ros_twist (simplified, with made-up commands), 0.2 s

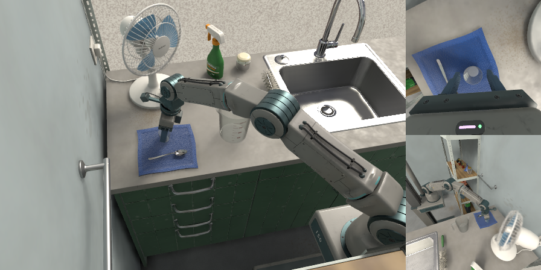R 565 -533 48, 21 -6 -98, -29 -96 0, 62. Camera 581 238 948, -13 -62 -77, -98 19 0

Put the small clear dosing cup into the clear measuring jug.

twist: {linear: {x: 0.000, y: 0.000, z: 0.000}, angular: {x: -0.04, y: 0.01, z: 0.00}}
gripper: {position: 0.041}
